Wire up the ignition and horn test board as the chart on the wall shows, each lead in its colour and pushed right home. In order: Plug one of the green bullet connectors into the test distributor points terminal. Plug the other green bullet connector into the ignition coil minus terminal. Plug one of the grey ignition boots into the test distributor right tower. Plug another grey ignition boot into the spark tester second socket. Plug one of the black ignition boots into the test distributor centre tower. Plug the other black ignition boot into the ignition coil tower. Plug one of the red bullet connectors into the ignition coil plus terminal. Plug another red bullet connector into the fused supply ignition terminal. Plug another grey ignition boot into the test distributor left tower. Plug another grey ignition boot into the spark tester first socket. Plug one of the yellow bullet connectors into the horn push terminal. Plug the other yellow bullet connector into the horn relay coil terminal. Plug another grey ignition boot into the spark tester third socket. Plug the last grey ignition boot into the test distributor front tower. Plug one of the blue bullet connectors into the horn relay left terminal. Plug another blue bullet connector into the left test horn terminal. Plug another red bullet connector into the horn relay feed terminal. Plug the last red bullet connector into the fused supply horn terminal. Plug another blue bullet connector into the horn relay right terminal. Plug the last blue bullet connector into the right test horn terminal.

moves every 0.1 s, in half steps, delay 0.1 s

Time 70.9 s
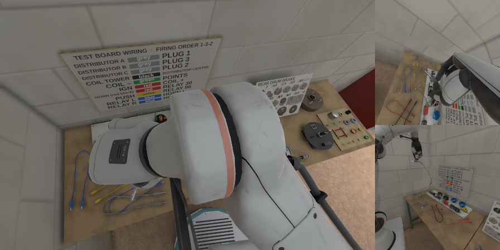C564 R483600267512598514401511503000t527551656i527578658m510564589r486561579l469559572e576581202

R470510452498444513500
R470518454498446513500
R474528460499456511500
R479540469498472509500
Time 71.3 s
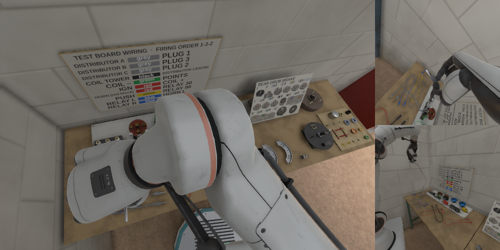C564 R474603257497599516408504462000t527551655i527578658m510564589r486561579l469559572e575581203

R483550476497484505500
R489556484499494502500
R490558488
R491558490
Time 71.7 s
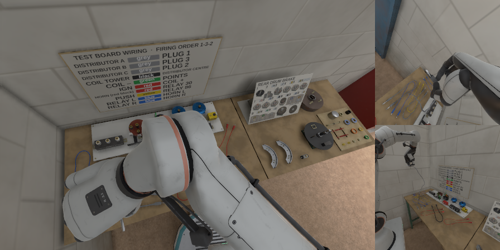C564 R470614252492599515414500449000t527551655i527578658m510564589r486561579l469559572e576581201

R491558496498500501500
R489558505498498499500
R487564518495498497500t502521488i503481488
R483576534493500496500t501517490i502485491m500500499r499501499l500501499
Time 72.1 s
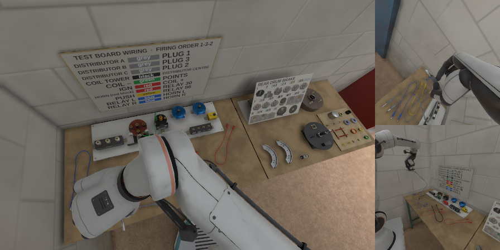C564 R467627251492599514414500449000t527551655i527578658m510564589r486561579l469559572e576581200

R480590545490500495500t500513493i501489494m500501498r499501498
R478602546490500495500i502490494m500500499
R478610548490500495500t501515492i503488493r500499500
R478612548490500495500t501517491i503485492r500500501l501499501
